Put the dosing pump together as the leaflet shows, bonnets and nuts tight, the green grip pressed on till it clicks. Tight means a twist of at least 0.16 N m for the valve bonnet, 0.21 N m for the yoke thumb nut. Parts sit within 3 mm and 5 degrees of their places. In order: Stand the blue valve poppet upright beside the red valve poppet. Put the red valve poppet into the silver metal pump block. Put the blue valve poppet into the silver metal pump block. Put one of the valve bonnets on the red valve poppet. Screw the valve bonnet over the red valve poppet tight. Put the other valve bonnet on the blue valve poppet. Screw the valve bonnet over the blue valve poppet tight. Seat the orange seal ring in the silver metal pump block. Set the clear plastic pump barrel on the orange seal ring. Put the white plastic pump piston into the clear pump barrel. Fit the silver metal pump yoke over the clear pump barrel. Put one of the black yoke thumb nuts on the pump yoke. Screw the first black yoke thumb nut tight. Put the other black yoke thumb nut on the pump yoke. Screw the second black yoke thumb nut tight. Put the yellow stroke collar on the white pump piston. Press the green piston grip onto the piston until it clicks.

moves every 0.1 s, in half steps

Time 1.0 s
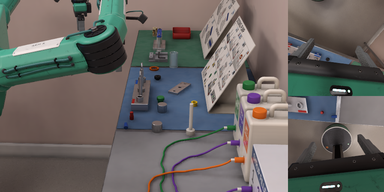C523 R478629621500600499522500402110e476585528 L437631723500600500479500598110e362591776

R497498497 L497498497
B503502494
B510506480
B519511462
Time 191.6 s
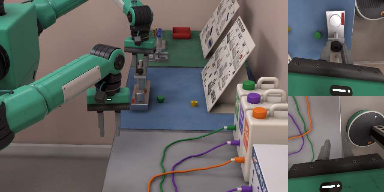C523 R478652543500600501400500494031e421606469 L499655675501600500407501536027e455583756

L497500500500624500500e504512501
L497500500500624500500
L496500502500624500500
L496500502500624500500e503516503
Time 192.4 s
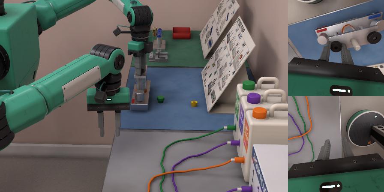C523 R478652542500600501400500494031e421606469 L499655675501600500555500583027e456589758

L496498505500624500500
L496498505500624500500e503510500
L496498505500624500500
L498498506501624498500e503510500
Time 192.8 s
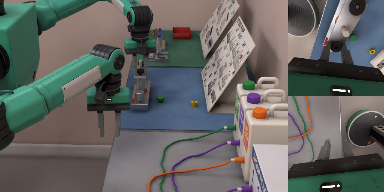C523 R478652542500600501400500494031e421606469 L498655675501600500600499509027e456591758

L499498504501622498500
L499498504501622498500e503508500
L499498504501622498500
L499498504501622498500e502508501
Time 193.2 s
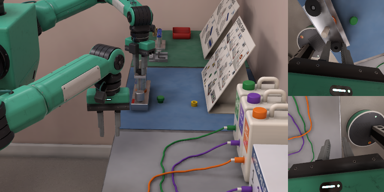C523 R478652542500600501400500494031e421606469 L498655675500600500570499428027e456593758

L499498504501624498500
L500498503501624498500e503508500
L500498503501624498500
L500498503501622498500e502508501
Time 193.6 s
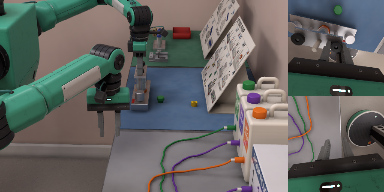C523 R478652543500600501400500494031e421606469 L498655675500600500488500401027e457595759

L500498503501622498500
L500498503500616500500e503502497
L500498503500572500500
L500498500500526500510
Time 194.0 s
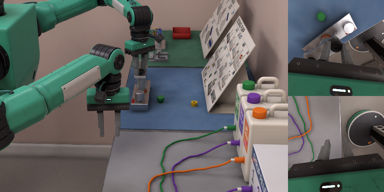C523 R478652543500600501400500494031e421606469 L498655675500600500425500434027e456596759

L500498500498502499507
L499500502498490499500
L496498502500448500500
L497498500500404500500
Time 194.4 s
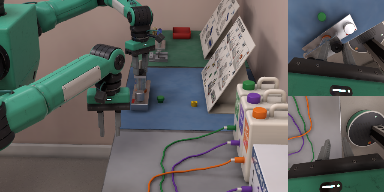C523 R478652543500600501400500494031e421606469 L498655675501600500433500426034e456596759

L498498499500382500500e503492497
L497498500500378500500
L497498500500378500500e502486494
L497500503500378500500
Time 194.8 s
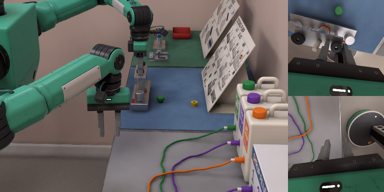C523 R478652543500600501400500494031e421606469 L498655675501600500513500401034e456594759

L499498502500378500500
L497498500500376500500e502488494
L497498500500376500500
L497498500500376500500
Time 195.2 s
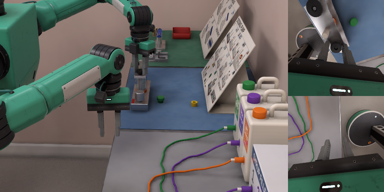C523 R478652543500600501400500494031e421606469 L498655675501600500585499448034e456592758

L499500502500378500500e502490494
L499500502500378500500
L497498500500378500500
L497498500500378500500e501488496
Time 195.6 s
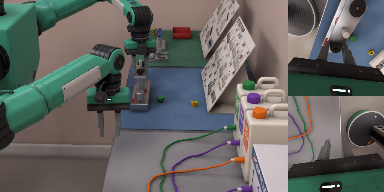C523 R478652543500600501400500494031e421606469 L498655675501600500594499533034e456591758

L499498502498376499500
L499498502498376499500
L496498502500376500500e501488496
L497498500500378500500
